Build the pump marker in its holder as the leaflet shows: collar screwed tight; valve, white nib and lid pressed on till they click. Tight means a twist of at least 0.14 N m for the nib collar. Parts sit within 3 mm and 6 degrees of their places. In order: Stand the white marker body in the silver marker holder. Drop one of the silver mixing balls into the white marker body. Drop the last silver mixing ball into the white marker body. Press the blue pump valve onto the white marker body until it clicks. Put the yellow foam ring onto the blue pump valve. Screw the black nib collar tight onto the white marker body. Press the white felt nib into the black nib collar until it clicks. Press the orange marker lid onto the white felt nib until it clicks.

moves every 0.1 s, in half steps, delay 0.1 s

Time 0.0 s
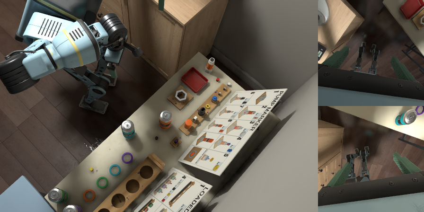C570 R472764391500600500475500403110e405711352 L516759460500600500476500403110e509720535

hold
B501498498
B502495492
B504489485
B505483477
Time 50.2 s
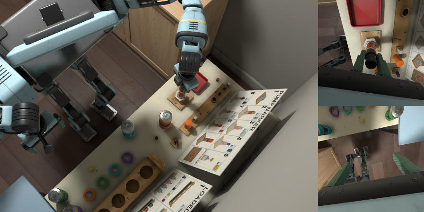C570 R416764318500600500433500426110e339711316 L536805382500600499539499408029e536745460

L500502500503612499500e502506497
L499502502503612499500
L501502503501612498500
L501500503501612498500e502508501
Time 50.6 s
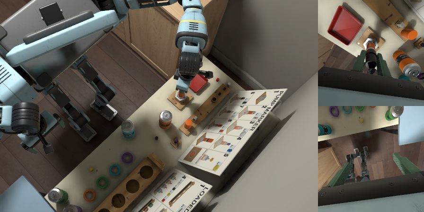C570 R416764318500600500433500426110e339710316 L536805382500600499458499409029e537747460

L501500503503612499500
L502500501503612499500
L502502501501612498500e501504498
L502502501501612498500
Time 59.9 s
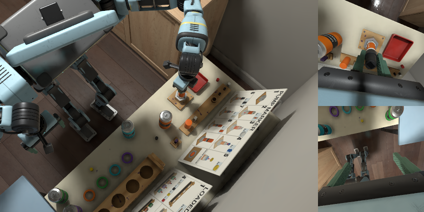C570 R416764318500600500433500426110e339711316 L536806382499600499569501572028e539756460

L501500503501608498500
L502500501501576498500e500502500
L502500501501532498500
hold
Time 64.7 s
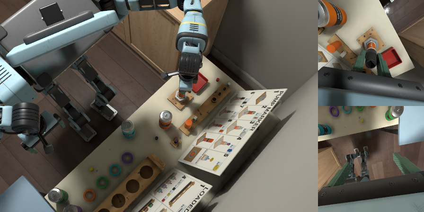C570 R416764318500600500433500426110e339711316 L536806382500600499508501600028e538755460

L501500503503502499512
hold
L500500500500500500500
hold
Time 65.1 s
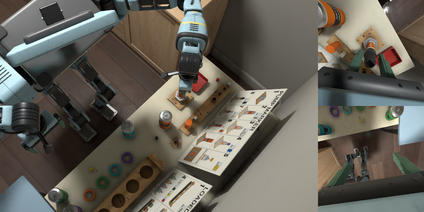C570 R416764319500600500433500426110e339711316 L536806383500600500509500600040e538755460

hold
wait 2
L500476500500490500500
L500452500500478500500e495472497
L501440498500474500500
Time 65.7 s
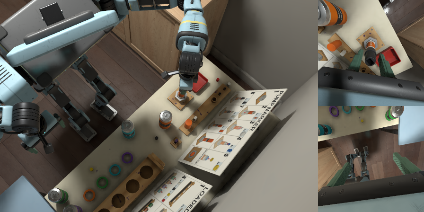C570 R416764319500600500433500426110e339711316 L536803382500600499504501600040e538754460

L501444494500474500500
L508458482500476500500
L518476469500478500483
L525500455502474501500
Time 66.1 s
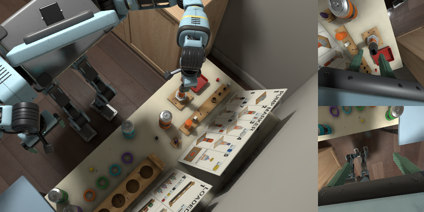C570 R416764319500600500433500426110e339711316 L537793380500600499485501599040e537748458

L529520443500468500500
L532536438500466500500e493504439
L532544442500464500500
L529554448501464498500
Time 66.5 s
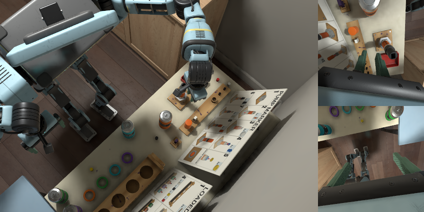C570 R416764319500600500433500426110e339710316 L544797368499600500462500593023e536749446

L527562451499464497500
L523566458498464499500
L518568467498466499500
L512562479498470499500
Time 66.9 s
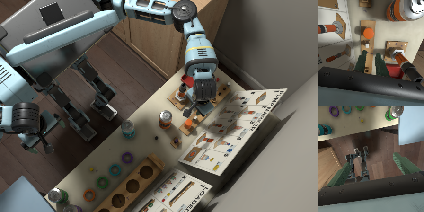C570 R416764318500600500433500426110e339710316 L549811358500600500439500579023e534754435

L503548490500478500500
L502526497500488500500
hold
L500500500
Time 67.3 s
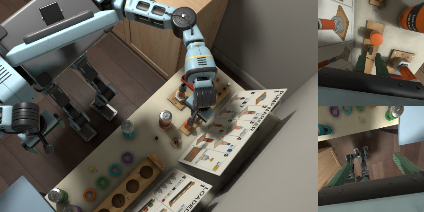C570 R416764319500600500433500426110e339710316 L550819356500600500428500570023e534760431

hold
L500502500
L500512500e500500500
L500524500500502500500e500504500
L501528498
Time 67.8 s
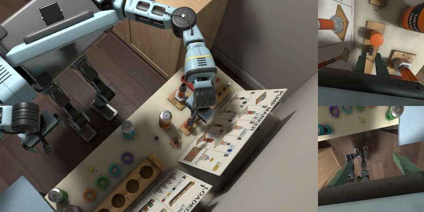C570 R416764319500600500433500426110e339710316 L550821356500600500429500570023e534760431

L501526498
L500516500
hold
hold
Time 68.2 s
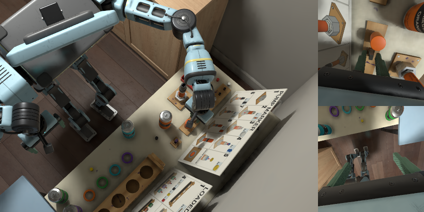C570 R416764319500600500433500426110e339711316 L550825356500600500429500571023e534762431

L500498500500500500477
hold
L500500500
hold
hold
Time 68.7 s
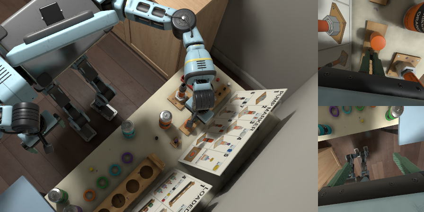C570 R416764319500600500433500426110e339710316 L550825356500600500429500571008e534762431

hold
L500478500
L499452502
L497432505
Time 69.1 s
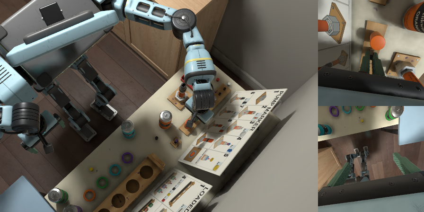C570 R416764319500600500433500426110e339711316 L550824356500600500429500571008e534761431

L493428512
L487426523e504458525
L482424533e503456536
L477426542e503458548
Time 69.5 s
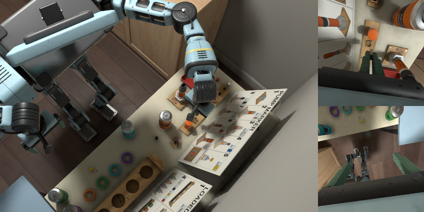C570 R416764318500600500433500426110e339710316 L548809359500600500429500571008e534754435

L472432551
L469434560500498500500
L466444566
L467460564
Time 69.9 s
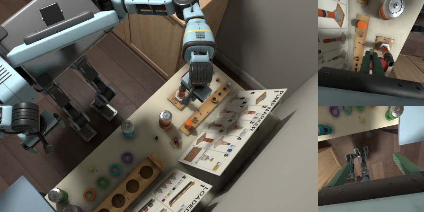C570 R416764319500600500433500426110e339711316 L543793369501600500429501570008e535746446

L469476556
L478498540
L486514524
L494516510
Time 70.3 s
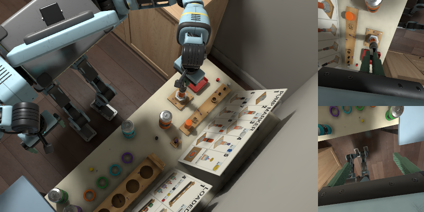C570 R416764319500600500433500426110e339711316 L537788381501600500429501570008e536745457

L500506504
Le498492503
hold
hold
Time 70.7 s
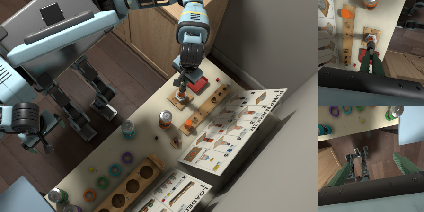C570 R416764319500600500433500426110e339711316 L536790383500600500429500570008e536745459

hold
hold
L499500497
L497502496
L497510496
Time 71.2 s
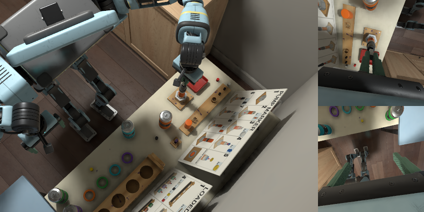C570 R416764319500600500433500426110e339711316 L536790382500600500429500570009e536745459

L500520500
L502526501
L500528500
L500528500
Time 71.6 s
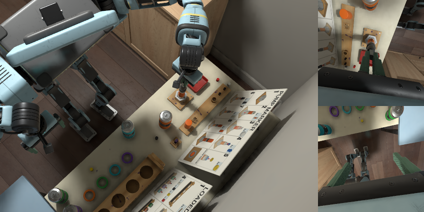C570 R416764319500600500433500426110e339711316 L536793382500600500429500570009e537746459

L500524500
hold
hold
hold
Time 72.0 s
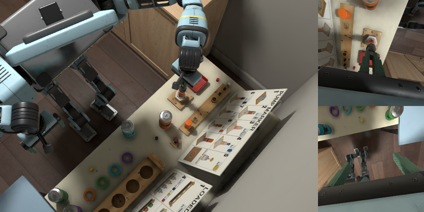C570 R415764319500600500433500426110e339711316 L535795382501600500429501570009e537748459

L500510500
L500502500501500503513
hold
L500498500
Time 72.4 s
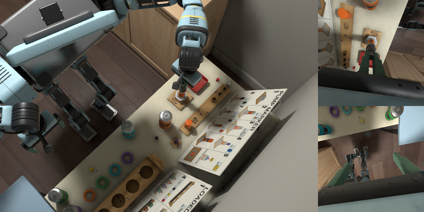C570 R416764319500600500433500426110e339711316 L536796382500600500428500570022e537748459

hold
L500498500
hold
hold
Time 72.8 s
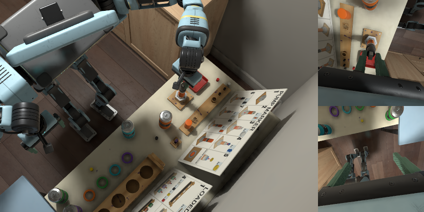C570 R416764319500600500433500426110e339711316 L536795382500600500429500570022e537748459

hold
L500482500500504500521
L500466496500508500500
L502466485500508500500
L506478473501508498500
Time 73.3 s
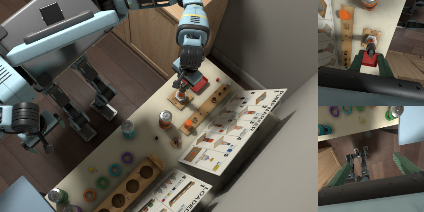C570 R416764319500600500433500426110e339711316 L536792382500600500431500572043e537747458

L509492455501510498500e493488455
L511504440500512500500e491490442
L514520430500514500500
L515530428500516500500
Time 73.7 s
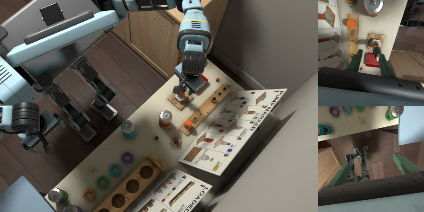C570 R416764319500600500433500426110e339711316 L537790373500600500436500577043e535744449

L513542432498516499500
L512546438498514499500
L511550447498514499500
L509552455498514499500
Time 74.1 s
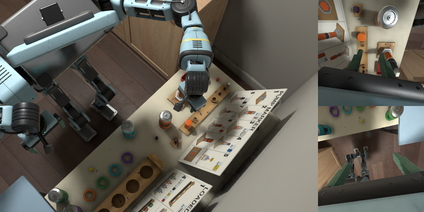C570 R416764319500600500433500426110e339711316 L540798358500600500445499584043e533749435

L508556465500512500500
L506556476500512500500e494522474
L504552484498510499500
L502542492498508499500
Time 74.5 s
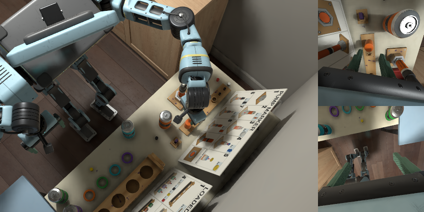C570 R416764318500600500433500426110e339711316 L542810350499600501454499589043e531755427

L501526498
hold
hold
hold
L500512500
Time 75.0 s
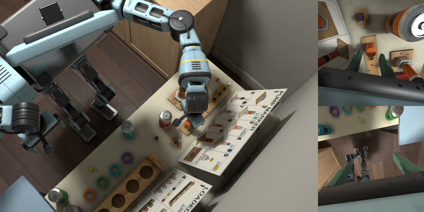C570 R416764319500600500433500426110e339710316 L542815349500600500457500590043e531758426

L500526500
L500536500
L500538500
L500534500
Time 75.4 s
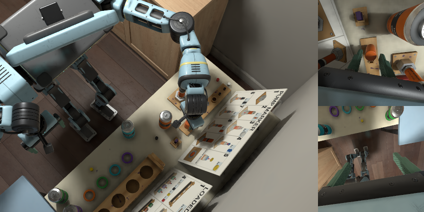C570 R416764319500600500433500426110e339710316 L542821349500600500457500590043e532760426

L500526500
L500514500
hold
hold
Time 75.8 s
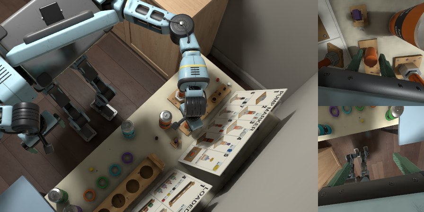C570 R416764319500600500433500426110e339710316 L542826349500600500457500590043e532763426

L500500500500500500475
hold
hold
hold
hold
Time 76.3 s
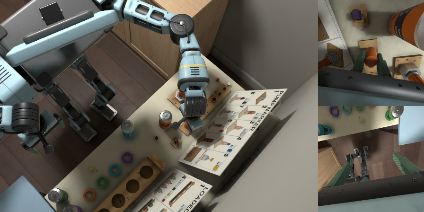C570 R416764319500600500433500426110e339710316 L542826349500600500457500590029e532763426

hold
L502478501
L500454504
L497436510e501462510
L496430516e502458517
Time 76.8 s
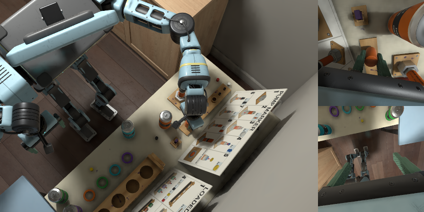C570 R416764318500600500433500426110e339710316 L542821350500600500457500590029e532761426

L495424525e506460526
L492424535e506460535
L492424544
L490424551
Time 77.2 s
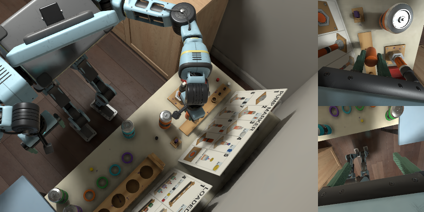C570 R416764318500600500433500426110e339711316 L541805355500600500457500590029e533752432

L488428559
L486434563
L486446566
L486456566
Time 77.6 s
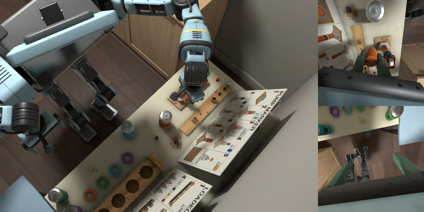C570 R416764319500600500433500426110e339711316 L538790367500600499457501590029e535745444

L488474559e502486554
L489490549
L493510533
L497520517
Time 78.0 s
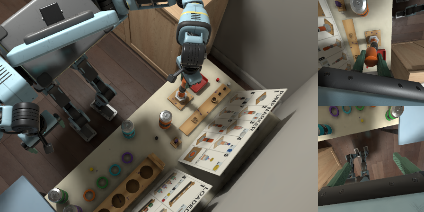C570 R416764319500600500433500426110e339711316 L536783380500600500457500590029e535743456

L501516507
L501506503
hold
hold
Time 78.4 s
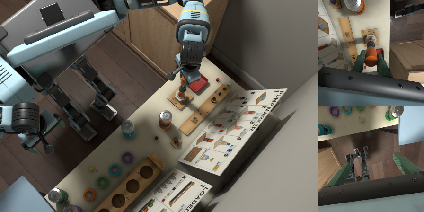C570 R416764319500600500433500426110e339711316 L535786382500600500457500590028e536745458

L501508498
L501516498
L500524500
L500528500
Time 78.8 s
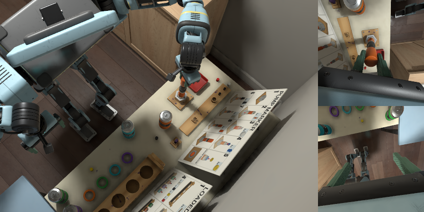C570 R416764319500600500433500426110e339711316 L536788382500600500457500590028e536745458

L500534500
L500536500
L500534500
L500530500e502506501
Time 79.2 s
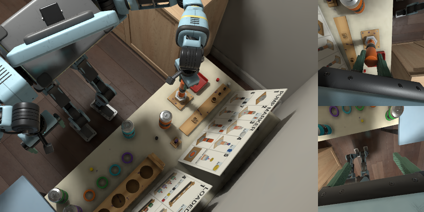C570 R416764319500600500433500426110e339711316 L535796382500600500457500590028e537749459

L500524500
L500518500
L500518500
hold
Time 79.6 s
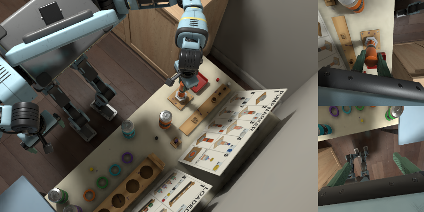C570 R415764319500600500433500426110e339710316 L535798382500600500457501590028e537750459

hold
L500508500
L500502500500500500514
L500500500
